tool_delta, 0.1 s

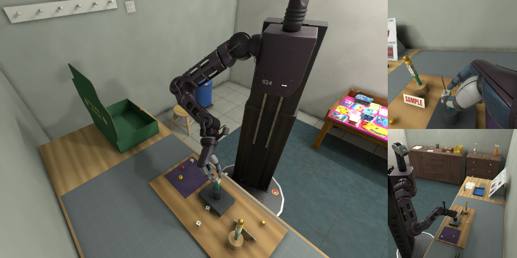R 65 579 408, 47 68 -56, -77 1 -64, 9, tips 13 23 105, 13 51 106, 6 38 54, -8 36 48, -18 34 44. Base. Camera 727, -1 65 76, 100 2 0

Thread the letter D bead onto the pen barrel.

R499507471503500497513t500493499i499511499m500499504r500499503l500499503 B500500500
